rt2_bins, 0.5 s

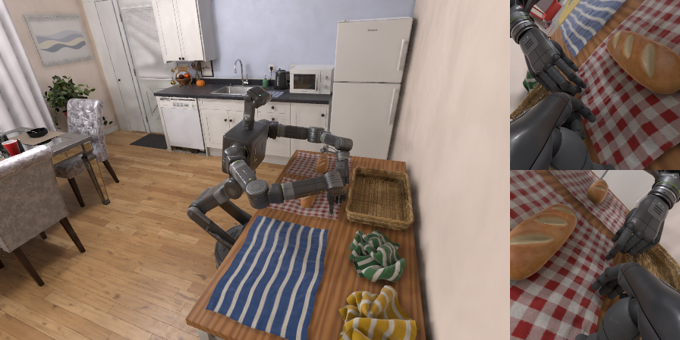R 570 -250 889, 6 2 -100, 1 100 2, 66, tips 15 6 124, 21 87 125, 4 88 126, -13 88 122, -28 90 109. L 573 -81 890, 10 -1 -99, 1 100 -1, 44, tips 15 -6 125, 15 -87 126, 6 -44 74, -10 -40 67, -21 -39 59. Base. Camera 674 -1342 1674, -36 80 -48, 92 38 -6

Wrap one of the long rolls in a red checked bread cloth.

0 128 129 128 127 132 128 78 128 128 128 128 128 128 128 128 128 128 128 128 128 128 128 128 131 128 129 130 128 137 128 128 128 128 128 128 128 128 128 128 128 127 128 128 128 128 128 128
